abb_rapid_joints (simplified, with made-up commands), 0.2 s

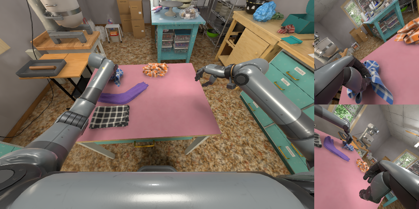R joints 9 64 -6 123 74 -53 -5, 562 -243 305, 23 19 -95, 73 62 30, 30, tips 17 24 124, 26 70 125, 6 70 125, -15 70 121. L joints 41 28 -17 65 19 -60 25, 761 322 196, 9 2 -100, -99 -14 -10, 0, tips 16 -46 120, 25 -58 124, 6 -58 123, -13 -55 121. Torso joints 640. Base. Head 0 54. Camera 123 0 700, 58 0 -81, 0 -100 0
T_ROB_R: MoveAbsJ [8.6,63.9,-5.5,123.5,73.6,-52.5,-4.8], v10, fine, tool0;
T_ROB_R: g_MoveTo 29.8;
T_ROB_R: Set_thumb [17.0,23.6,123.9];
T_ROB_R: Set_index [25.6,69.7,124.6];
T_ROB_R: Set_middle [5.6,70.1,124.7];
T_ROB_R: Set_ring [-14.7,70.4,120.9];
T_ROB_L: MoveAbsJ [40.9,28.3,-16.6,65.5,19.3,-60.3,25.0], v10, fine, tool0;
T_ROB_L: g_MoveTo 0.0;
T_ROB_L: Set_thumb [16.2,-46.4,119.6];
T_ROB_L: Set_index [24.5,-57.9,123.8];
T_ROB_L: Set_middle [5.6,-57.6,122.9];
T_ROB_L: Set_ring [-13.3,-54.7,120.6];
Set_torso [639.6];
Set_base [0.0,0.0,0.0];
Set_head [0.0,54.4];

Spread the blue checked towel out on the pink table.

T_ROB_R: MoveAbsJ [8.5,63.9,-5.5,123.5,73.6,-52.5,-4.8], v10, fine, tool0;
T_ROB_R: g_MoveTo 30.0;
T_ROB_R: Set_thumb [17.1,24.1,123.5];
T_ROB_R: Set_index [25.9,69.7,124.6];
T_ROB_R: Set_ring [-14.9,70.4,120.9];
T_ROB_L: MoveAbsJ [41.6,30.2,-14.8,69.9,20.7,-62.1,23.1], v300, fine, tool0;
T_ROB_L: g_MoveTo 0.2;
T_ROB_L: Set_thumb [21.3,-68.5,107.5];
T_ROB_L: Set_index [23.6,-41.4,117.3];
T_ROB_L: Set_middle [5.6,-51.0,119.9];
T_ROB_L: Set_ring [-13.3,-54.6,120.6];
